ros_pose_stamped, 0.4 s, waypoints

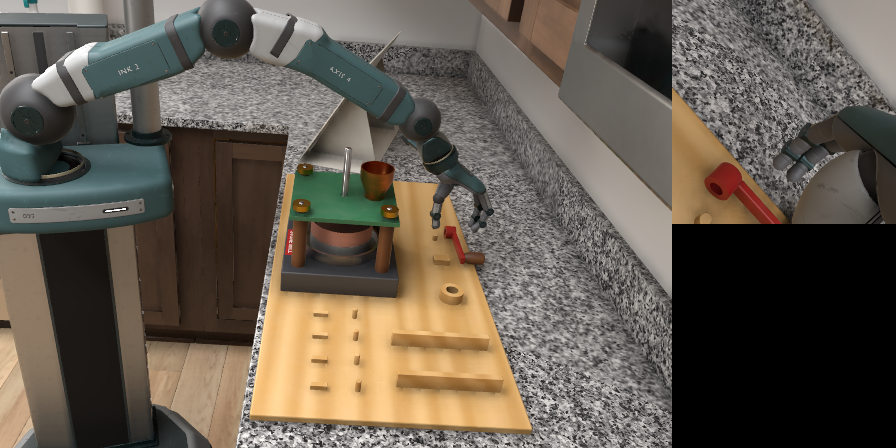R 211 725 981, 2 -4 -100, 18 98 -4, 60, tips 15 9 125, 24 84 125, 6 84 125. Base. Camera 1142 134 1556, -82 30 -49, 31 95 8
pose: {position: {x: 0.2108, y: 0.7251, z: 0.9806}, orientation: {x: 0.089, y: 0.996, z: -0.020, w: 0.014}}
gripper: {position: 0.0602}
thumb: {thumb_x: 0.0154, thumb_y: 0.0087, thumb_z: 0.1245}
index: {index_x: 0.0240, index_y: 0.0838, index_z: 0.1253}
middle: {middle_x: 0.0063, middle_y: 0.0839, middle_z: 0.1250}
base: {forward: 0.0000, left: 0.0000, turn_left: 0.000}

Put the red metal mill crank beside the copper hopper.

pose: {position: {x: 0.2135, y: 0.7309, z: 0.9610}, orientation: {x: 0.089, y: 0.996, z: -0.018, w: 0.014}}
gripper: {position: 0.0354}
thumb: {thumb_x: 0.0154, thumb_y: 0.0216, thumb_z: 0.1246}
index: {index_x: 0.0240, index_y: 0.0708, index_z: 0.1253}
middle: {middle_x: 0.0063, middle_y: 0.0710, middle_z: 0.1251}
base: {forward: -0.0001, left: 0.0000, turn_left: 0.000}
